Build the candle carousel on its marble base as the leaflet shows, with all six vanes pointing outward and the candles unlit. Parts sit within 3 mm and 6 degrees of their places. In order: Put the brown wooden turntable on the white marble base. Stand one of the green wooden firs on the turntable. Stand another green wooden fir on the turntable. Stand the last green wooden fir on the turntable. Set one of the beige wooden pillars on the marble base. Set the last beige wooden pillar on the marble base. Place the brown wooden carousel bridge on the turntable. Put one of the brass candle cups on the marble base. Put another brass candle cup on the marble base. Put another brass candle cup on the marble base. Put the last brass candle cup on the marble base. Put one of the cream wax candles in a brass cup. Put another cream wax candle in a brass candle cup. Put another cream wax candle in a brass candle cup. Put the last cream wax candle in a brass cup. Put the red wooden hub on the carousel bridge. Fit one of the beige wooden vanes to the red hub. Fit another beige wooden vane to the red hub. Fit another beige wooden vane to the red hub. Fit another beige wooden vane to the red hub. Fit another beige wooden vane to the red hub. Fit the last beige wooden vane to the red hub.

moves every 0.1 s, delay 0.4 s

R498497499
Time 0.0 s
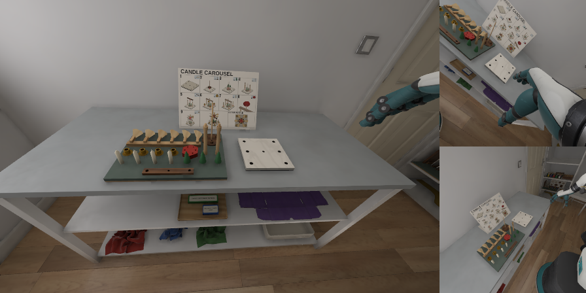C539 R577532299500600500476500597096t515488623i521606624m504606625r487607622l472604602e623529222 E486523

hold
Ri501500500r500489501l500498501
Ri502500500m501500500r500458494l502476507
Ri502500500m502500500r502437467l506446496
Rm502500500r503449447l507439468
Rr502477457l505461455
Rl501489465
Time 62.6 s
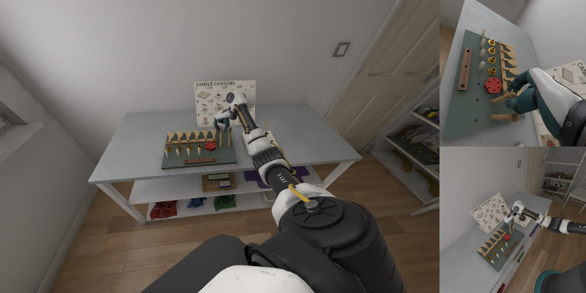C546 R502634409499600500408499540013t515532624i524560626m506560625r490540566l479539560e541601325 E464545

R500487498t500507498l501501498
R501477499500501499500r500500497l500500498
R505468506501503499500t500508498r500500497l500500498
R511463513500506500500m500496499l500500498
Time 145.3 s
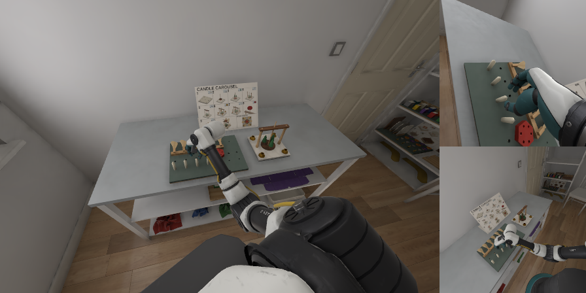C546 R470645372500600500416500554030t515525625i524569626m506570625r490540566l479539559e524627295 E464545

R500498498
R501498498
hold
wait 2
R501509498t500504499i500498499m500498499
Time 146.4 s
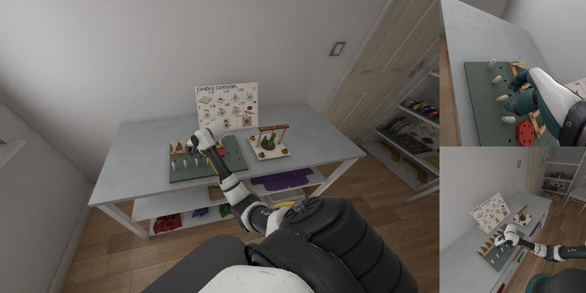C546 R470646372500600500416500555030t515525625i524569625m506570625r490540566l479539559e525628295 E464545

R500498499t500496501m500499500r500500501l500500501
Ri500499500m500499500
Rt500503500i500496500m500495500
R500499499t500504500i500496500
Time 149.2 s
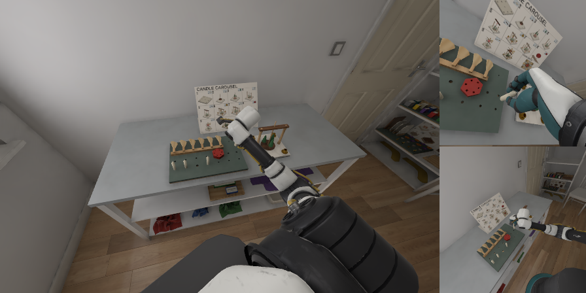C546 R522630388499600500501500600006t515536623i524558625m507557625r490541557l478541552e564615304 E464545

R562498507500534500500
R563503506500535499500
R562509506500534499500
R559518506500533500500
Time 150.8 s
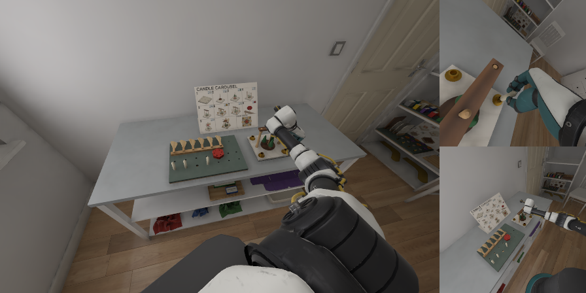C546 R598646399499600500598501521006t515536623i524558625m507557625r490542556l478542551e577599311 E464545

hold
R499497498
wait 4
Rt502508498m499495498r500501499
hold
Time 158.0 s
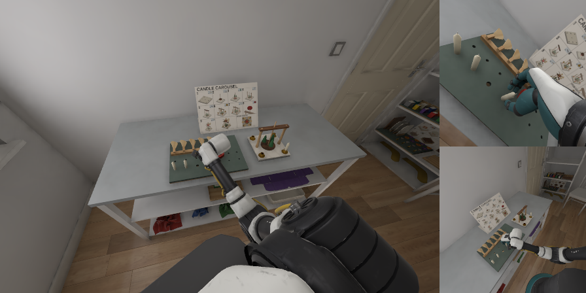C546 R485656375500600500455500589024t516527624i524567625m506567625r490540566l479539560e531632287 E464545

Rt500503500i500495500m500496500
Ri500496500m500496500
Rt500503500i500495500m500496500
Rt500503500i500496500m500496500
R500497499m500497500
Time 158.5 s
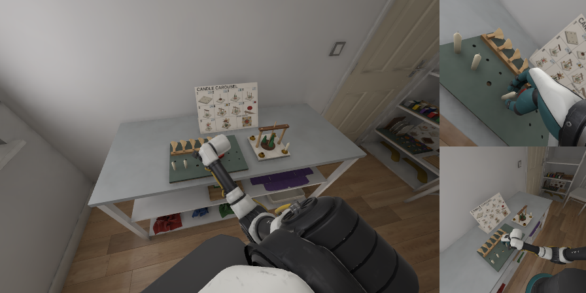C546 R485657375500600500455500589018t515530624i524563625m507563625r490540566l479539560e531632286 E464545

R500488499
R501477500t500503499i499498499
R508468501500505500500t501507498i499496499m500498499r500500497l500501498
R519464503500511500500t501510497i499495498m499496498l501500497
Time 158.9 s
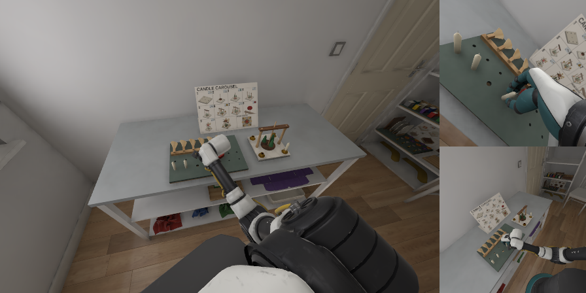C546 R485657375500600500455500589011t515533624i524558625m506559625r490540566l479539560e531632286 E464545

R535463506500519500500r500500497l501501497
R549466509500527500500t501510497i499494498m500495498r500500497l501501497
R558474511500530500500r500500497
R561483511500530500500r500500497l500500498
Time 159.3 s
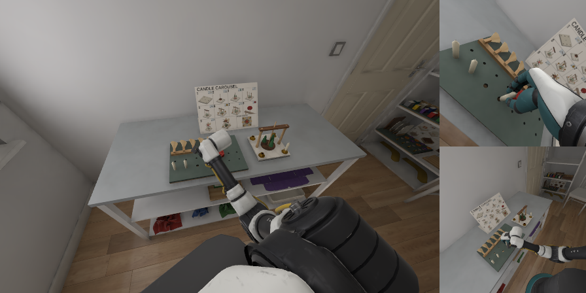C546 R486649376500600500458500591008t515534624i523556625m507557625r490540565l479539559e532631289 E464545

R564491512499529499500r500500497l500500498
R564494512499528499500
R564498513500528500500m499496498r500501497l500501498
R563501512501527500500
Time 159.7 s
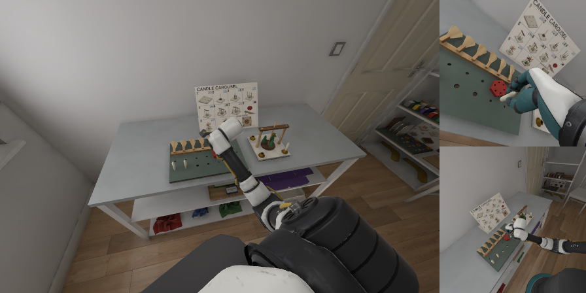C546 R506635380499600500492500600006t515535624i524556625m506556625r490540561l479540555e546626296 E464545

R562507512500528500500
R558513511500529500500r499501499l500501499
R544520508500525500500
R528523505500518499500
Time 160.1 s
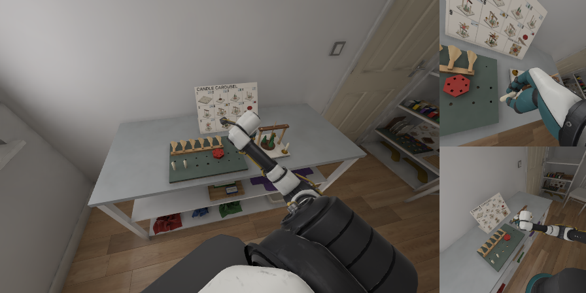C546 R533633386500600499534501594006t515535624i524556625m506556625r491541558l479540553e570613301 E464545

R513518502500510499500r500502499
R503509500
R499503499
R499501499
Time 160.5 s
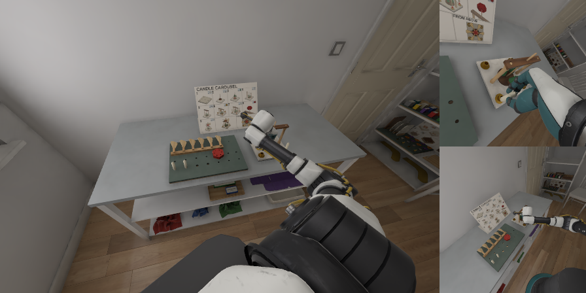C546 R556638390499600500566501575006t515535624i524556625m506556625r490542557l478542552e581603303 E464545

R499500499
hold
hold
hold
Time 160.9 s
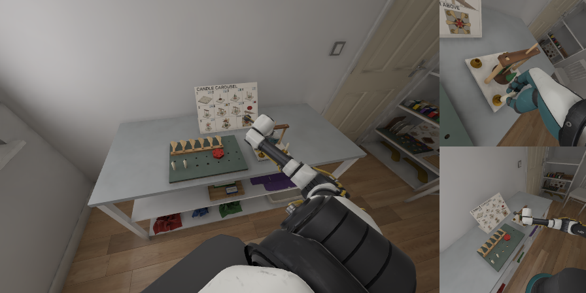C546 R561645391499600499575501567006t515535624i524556625m506556625r490543556l478542551e579607302 E464545

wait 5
R500498500
hold
hold
hold
R499500498503500499500
R499501498505500499500
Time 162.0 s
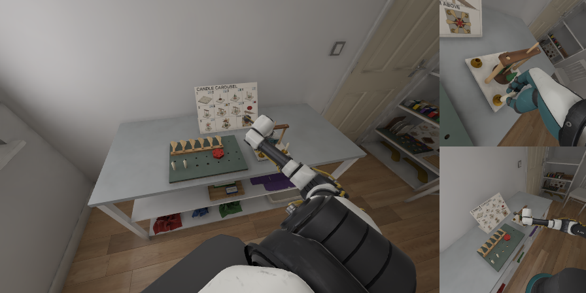C546 R561646391500600499574501567006t515535624i524556625m506556625r490543556l478542551e578607302 E464545

R499502498504500499500i498493498m500497499
R500502499
R500503499
R499503500
R499505499
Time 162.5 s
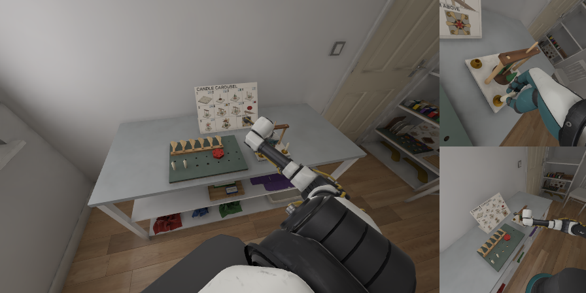C546 R561646391500600503574498567006t515535624i524556625m506556625r490543556l478542551e579607300 E464545

R499507499
R500508499
R499507499
R499505499
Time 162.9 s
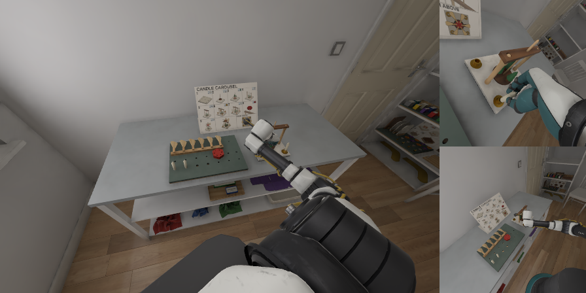C546 R562648391501600504574496567006t515535624i523556626m506556625r490543556l478542551e578609299 E464545

R499503499
hold
hold
hold
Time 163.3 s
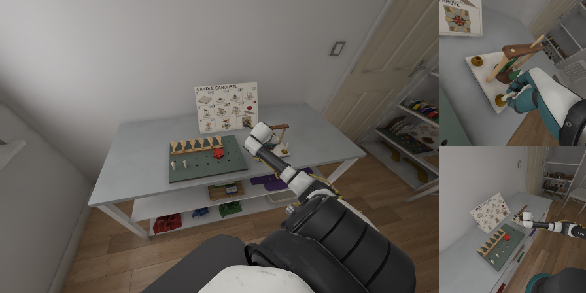C546 R562652391501600504574496567006t515535624i523556626m506556625r490543556l478542551e576611298 E464545

hold
R500498500t500507498i499495498m500498499
R500497500t500502499i500498499m500499499
Rt500499500i500501500m500501500
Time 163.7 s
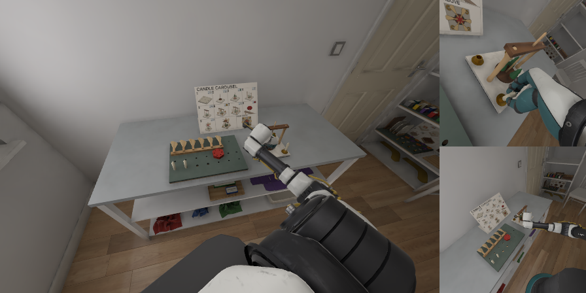C546 R561653392501600505574496567006t515535624i523556626m506556625r490543556l478542551e576612298 E464545

R499496499t501497500i500503500m500503500
R499490499t501495500i500505500m500505500
R499483499t501491500i500511499m500510500r500498504l501498502
R499476499t500495501i500509500r500499503l500499503
R498472498t500498501i500505500m500505501r500498507l501498506
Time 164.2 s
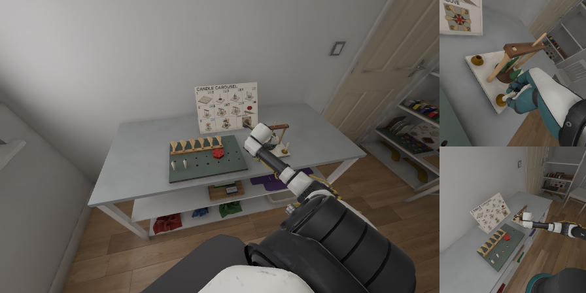C546 R562653392501600504574496567008t514534624i524556626m506556625r490543556l478542551e576611298 E464545

R490469497500496500500r500499504
R481467496500490500500l500500503
R468467494500481500500r500500502l500500502
R457470491499472500500l500500502
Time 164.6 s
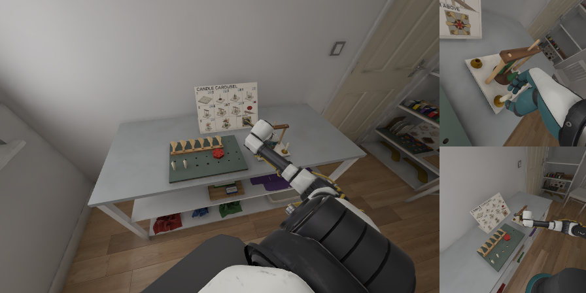C546 R562647391501600505574496567024t515526624i523566625m506565625r490542558l479540553e579608300 E464545

R448478490499468500500r500500502
R444486489499467500500r500500502
R441493489499468500500
R439497488499468500500r500499501
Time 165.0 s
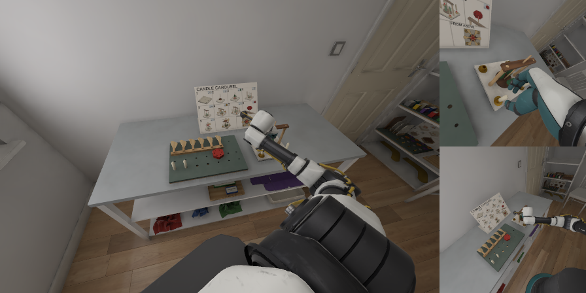C546 R554634390501600505563496577025t515527625i523567625m506567626r490541563l478540558e584601302 E464545

R438500488500468500500
R439500488500467500500
R439500487499467499500
R440500487500468499500
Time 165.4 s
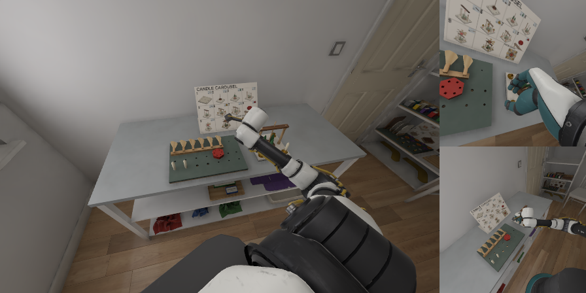C546 R530627385499600503520497598025t515527625i523567625m506567626r490541565l479539559e576608302 E464545

R440499486500468500500
R440500486500468500500
R441504486500467499500
R443509487500467499500
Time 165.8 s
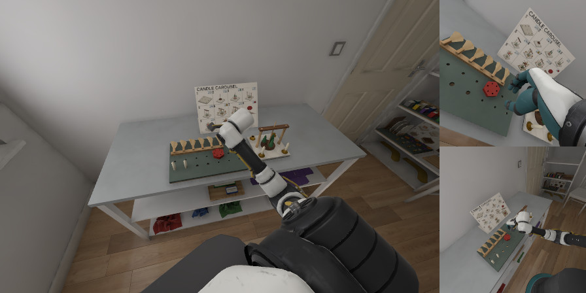C546 R504628380499600501472498596025t515527625i523567625m506567626r490540566l479539559e553622301 E464545

R448518488500468500500
R453526489500469500500
R464529491500477500500
R476527493501487500500
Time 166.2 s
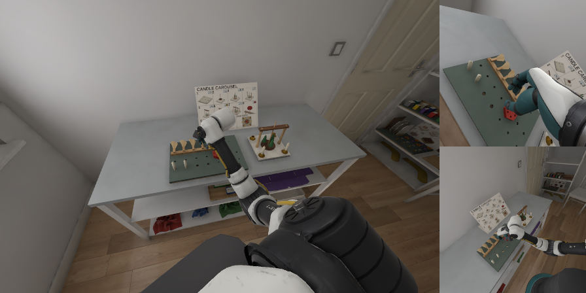C546 R479629374499600500431499572025t515527625i523567625m506567626r490540566l479539559e528625300 E464545

R488519496501494500500
R497510498
R500504499
hold
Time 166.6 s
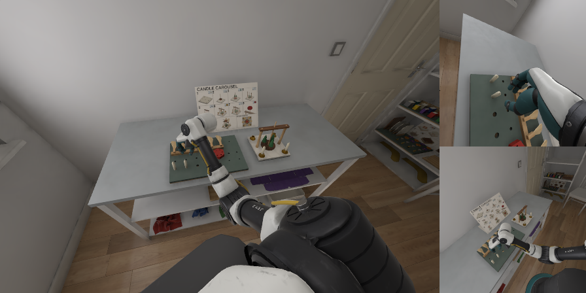C546 R459639370500600499407500536025t515527625i523567625m506567626r490540566l479539559e514623299 E464545

R500499499
R500499499
hold
hold
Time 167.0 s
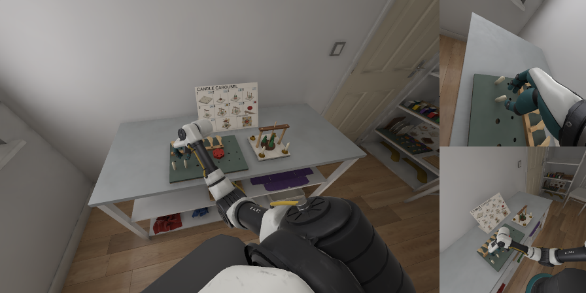C546 R456646369500600500405500531025t515527625i523567625m506567626r490540566l479539559e512624297 E464545

hold
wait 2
R501498498
hold
hold
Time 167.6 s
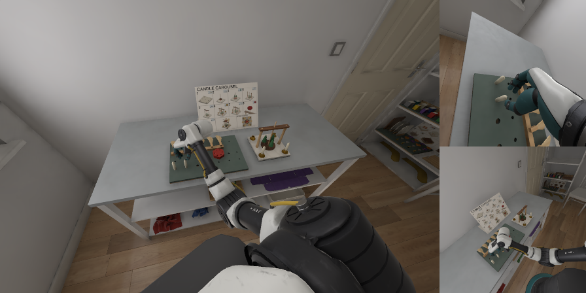C546 R456646369500600500405500531025t515527625i523567625m506567626r490540566l479539559e512624297 E464545

hold
R500509498
R500520497
R500523497
R500519499
R500511499
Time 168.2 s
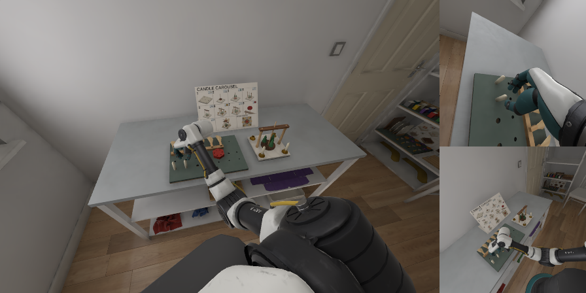C546 R456646369500600500405500531025t515527625i523567625m506567626r490540566l479539559e512624297 E464545

hold
hold
R500499498t500506500i500495500m500494500
R500500499
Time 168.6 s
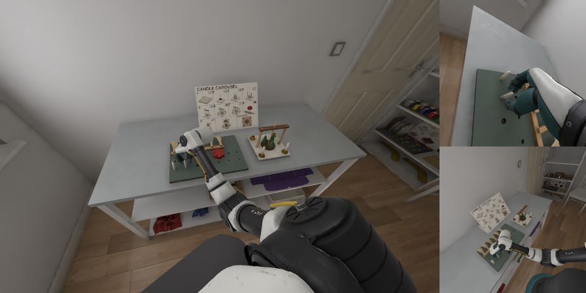C546 R456655369500600500405500531025t515527625i523567625m506567626r490540566l479539559e513625295 E464545

Rt500506500i500495500m500494500
Rt500505500i500495500m500494500
Rt500505500i500495500
Rt500502499i500499499m500498499
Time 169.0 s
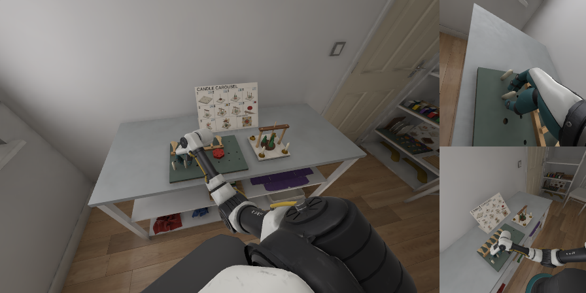C546 R456657369500600500405500531019t515530625i524564626m506564626r490540566l479539559e514626294 E464545

Rt500506498i500497499m500497498r500500499
R499496498t501510496i499496498m500496497r500500497l500500497
R499487498t501511497i499494499m500495498l501500497
R501477499t501510497i499495498r500500497
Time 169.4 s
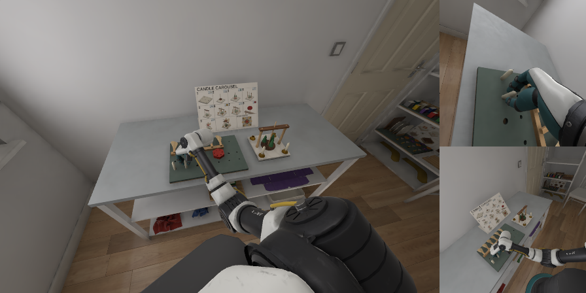C546 R456657369500600500405500531009t515535625i524559626m506558626r490540566l479539559e514626294 E464545

R508470504500504500500i499494498r500500497l501501498
R517468509500510500500l500500498
R530466517500519500500r500500497l500500498
R542468523500527500500r500500497l500500498
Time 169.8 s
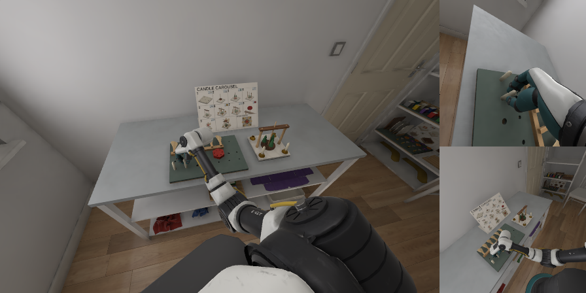C546 R456653369500600500405500531006t516537624i524559625m506557625r490540563l479540557e513626295 E464545

R549476527500530500500
R551484528500530500500r500501498l500501498
R553490530500529500500
R553493530500528500500
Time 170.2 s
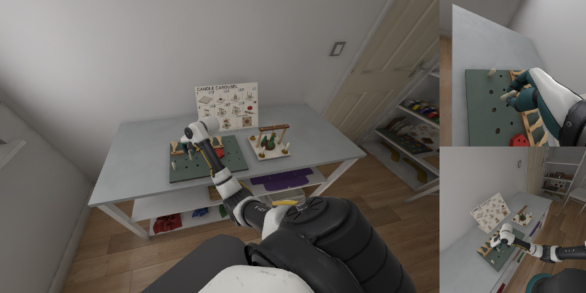C546 R466640375500600500414500550005t516537624i524559625m506557625r490540560l479540554e518624299 E464545

R554495530500527499500r499501499l500501499
R553495530500526499500
R552495530501526500500
R552495530501526500500t500509497r500501499
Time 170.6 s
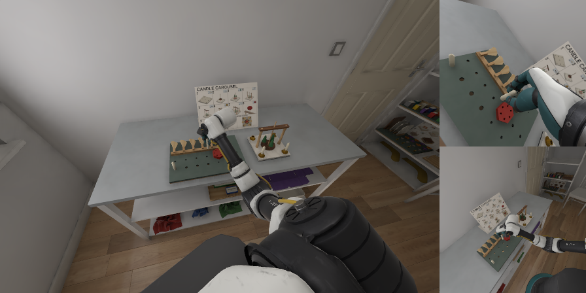C546 R488634388499600500443500582005t516537624i524559625m506557625r491541558l479541552e533622305 E464545

R552495530500524500500
R553495531500524499500
R553498531500525499500
R551501530501525499500
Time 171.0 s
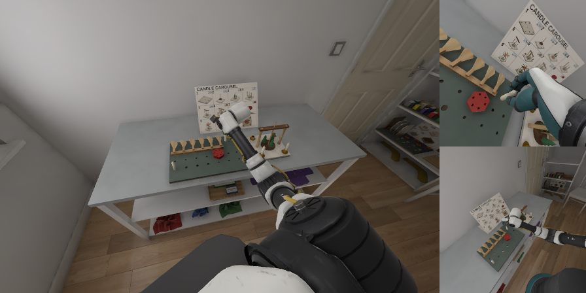C546 R511633402499600500480500598005t516537624i524559625m506557625r490541557l478542551e547616310 E464545

R548507527501526499500
R543513525501527500500
R534520519500523499500
R525525513500516499500
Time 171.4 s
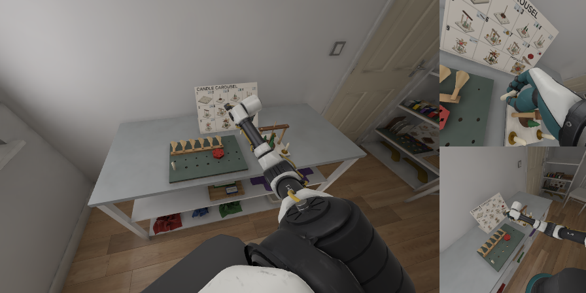C546 R532633414500600499512501599005t515537624i524559625m506557625r490542556l478542551e552609316 E464545

R513521506501509499500
R504512501
R499505498m500497498r500501499
R498501498t500506498i499496499m500498499
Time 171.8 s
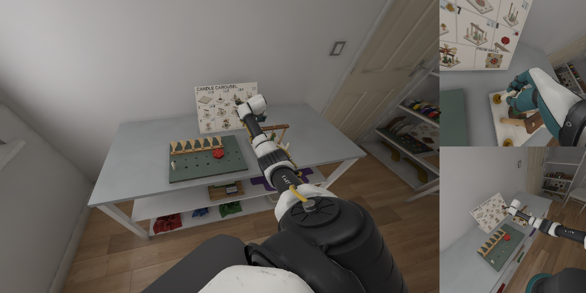C546 R551638425499600499548501588005t515537624i524559625m506557625r490542556l478542551e546602323 E464545

R498500498r500501500
hold
hold
hold
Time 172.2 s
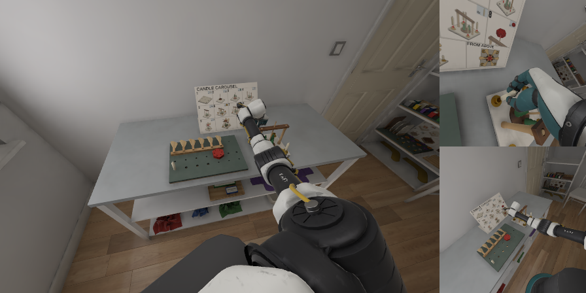C546 R555645427500600500555500584006t515537624i524559625m506557625r490542556l478542551e543600325 E464545

hold
hold
R500497497
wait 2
R499498498
hold
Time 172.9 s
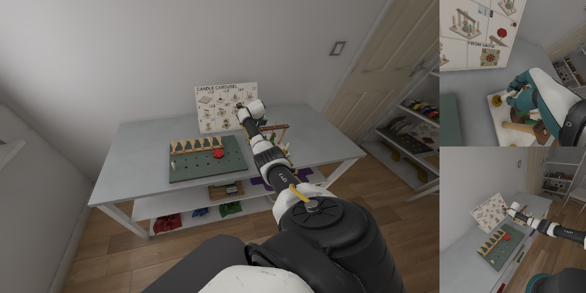C546 R554646427500600500555500584006t515537624i524559625m506557625r490543556l478542551e542600325 E464545

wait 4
R499499496502500500500
R498500495504500500500
R498502495504500500500
R499502497
R499503498501500500500
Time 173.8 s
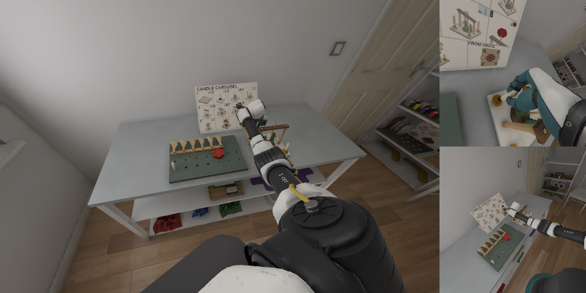C546 R554646427500600500555499584006t515537624i524559625m506557625r490543556l478542551e542601325 E464545

R499502498
R500504498
R500506498
R500507498
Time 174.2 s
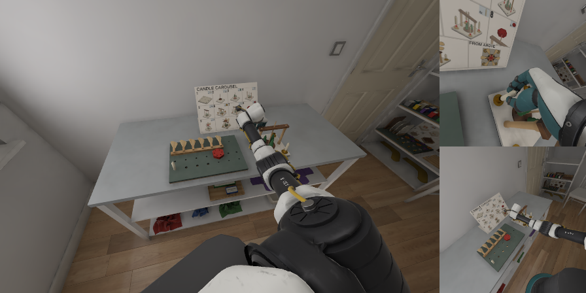C546 R553647426500600505555496584006t515537624i524559625m506557625r490543556l478542551e545604322 E464545

R500507498
R500504498
R499501499
hold
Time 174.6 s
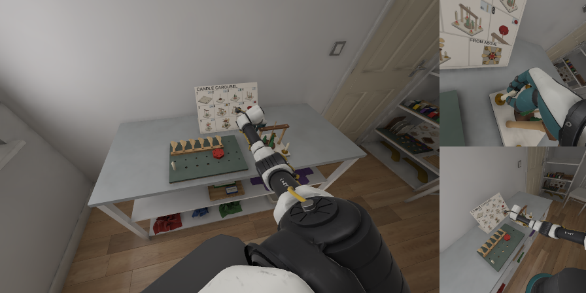C546 R553651426500600505555496584006t515537624i524559625m506557625r490543556l478542551e544605322 E464545

R500499498
hold
hold
R500496498t500504499m500499500
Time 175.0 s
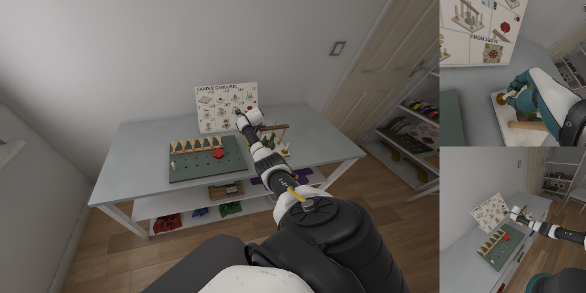C546 R553653426500600505555496584006t515537624i524559625m506557625r490543556l478542551e543605322 E464545

Rt500501500i500499500
R500496498t500499500i500501500m500501500
R500496498t500497500i500503500m500503500
R500489499t500495500i500505500m500505500
